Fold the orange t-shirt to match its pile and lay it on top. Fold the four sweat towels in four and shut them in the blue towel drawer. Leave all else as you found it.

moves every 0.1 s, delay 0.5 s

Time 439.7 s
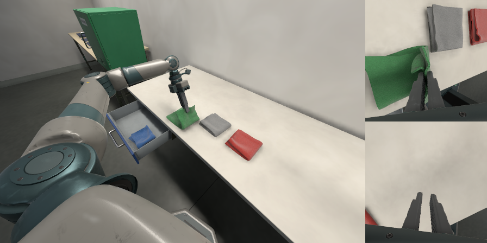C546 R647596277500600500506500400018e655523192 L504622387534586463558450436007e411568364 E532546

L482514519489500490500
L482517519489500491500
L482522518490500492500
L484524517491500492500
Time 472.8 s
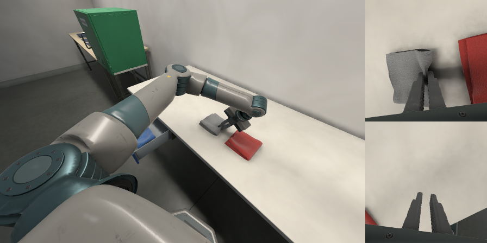C546 R647596277500600500506500400018e654523193 L555640371473589536554545429009e492560364 E532546

L487468511496498497500
Re500499502 L484458513496498497500e476475509
L480453514496497497500e473472509
L475449516496497498500e469471509
L471448517497496498500e467471508
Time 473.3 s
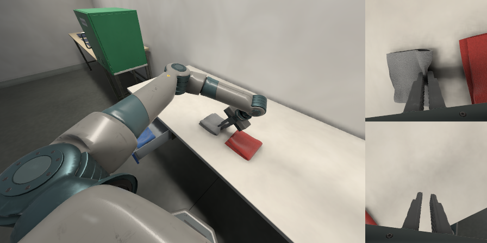C546 R647596277500600500506500400018e654523192 L555639372474590535555544429009e490558365 E532546

L467450517497496498500e464470507
L464455516498496498500e464462504
L462463516498496498500e463467503
L460473515498496499500
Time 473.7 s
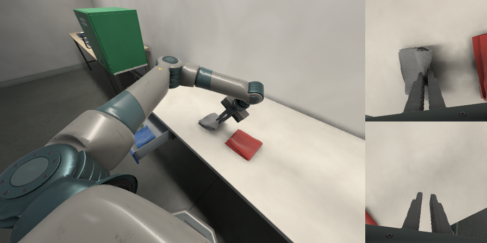C546 R647596277500600500506500400018e654523192 L550627376476592531557539428009e481550368 E532546

L457482514
L454487514
L450491513
L447492513
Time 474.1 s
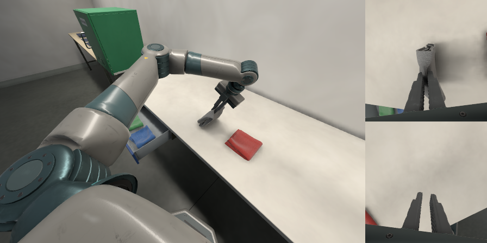C546 R647596277500600500506500400018e654523192 L540612381477593528561536429009e469539369 E532546

L445493512e447499500
L443493511e445497497
L441494510
L439495508
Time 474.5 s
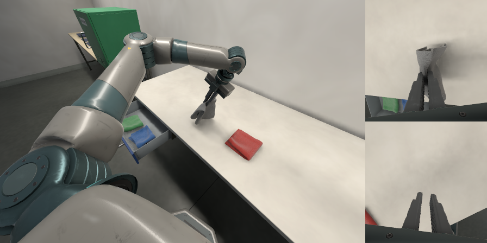C546 R647595277500600500506500400018e654523192 L527606386477594526563535430009e456536370 E532546

L438495508
L438496507
L438497507
L438498506
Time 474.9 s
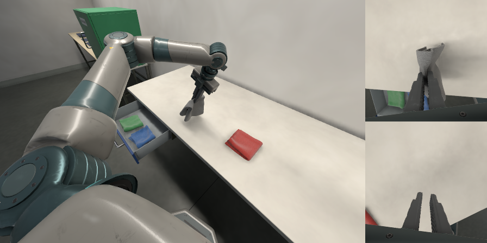C546 R647596277500600500506500400018e654523192 L511604389477594526563534430009e439536370 E532546

L439498505e446506481
L440498505e447506479
L442499504e451507478
L443501504e453510477
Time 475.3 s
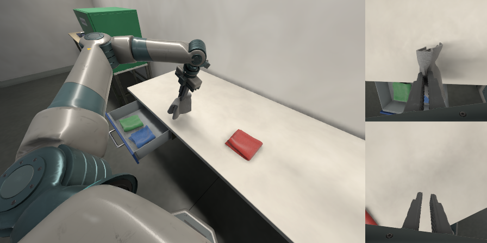C546 R647595277500600500506500400018e655523192 L492603392477594526563534430009e420537366 E532546

L444504504e453512475
L444506503
L444509503
L445512502
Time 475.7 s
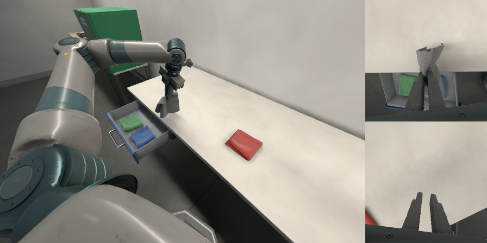C546 R647596277500600500506500400018e655523192 L473602394477594525563534430009e403539360 E532546

L445515501
L445518501
L445520500
L446521500
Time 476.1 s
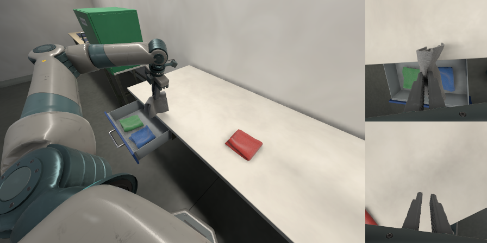C546 R647596277500600500506500400018e655523192 L456604396477594525563534430009e388543352 E532546

L449521499
L453520499
L460517499
L468513498
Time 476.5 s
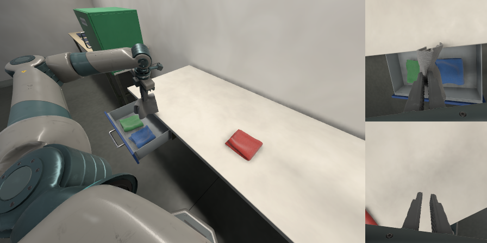C546 R648596277500600500506500400018e655523192 L439609396477594525563534430009e376549342 E532546

L480508499
L489504498
hold
hold
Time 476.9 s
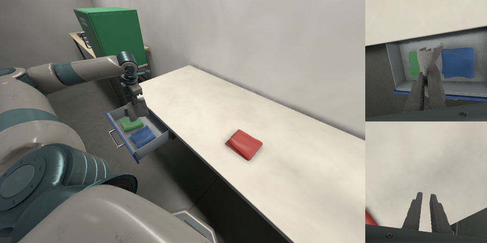C546 R648596277500600500506500400018e655523192 L422616397477594525563534430009e367553332 E532546

L500499499
hold
hold
hold
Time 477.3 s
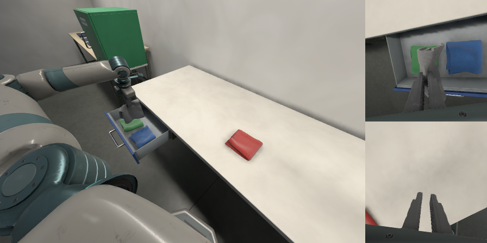C546 R648596277500600500506500400018e655523192 L417619397477594525563534430009e364554328 E532546

L501499499
L501498498
hold
hold
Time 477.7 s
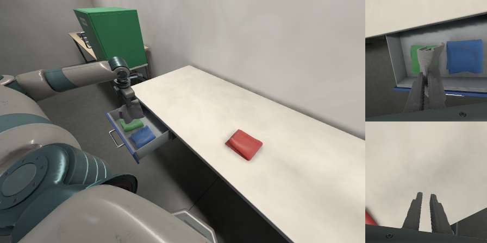C546 R648596277500600500506500400018e655523192 L417619396477594525563534430009e364554328 E532546

hold
L500499499
hold
hold
hold
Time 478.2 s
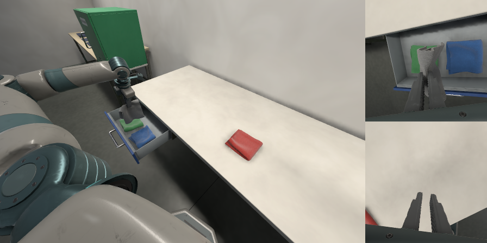C546 R648596277500600500506500400018e655523192 L417619396477594525563534430009e364554328 E532546

hold
L498503501
L495507503
L492512505501500500500
L489516507
L488521507502499500500
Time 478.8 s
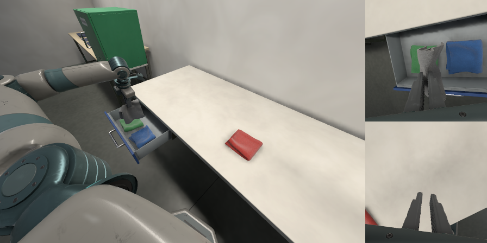C546 R648596277500600500506500400018e655523192 L417619396477594525563534430009e364554328 E532546

L489524507502499501500
L491526506
L493527504502500501500
L497528501502500501500
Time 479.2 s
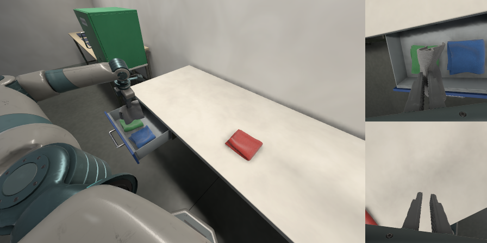C546 R648596277500600500506500400018e655523192 L415622398476594526563535430009e364555328 E532546

L499529499503500502500
L502528497503500502500
L503527495503500502500
L507521492503500502500
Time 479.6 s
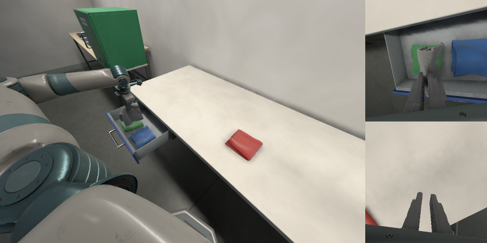C546 R648596277500600500506500400018e655523192 L412630400475593527563537431009e364556328 E532546

L511516487503500502500
L516512481503500502500
L519510478503500502500
L520511477503499502500
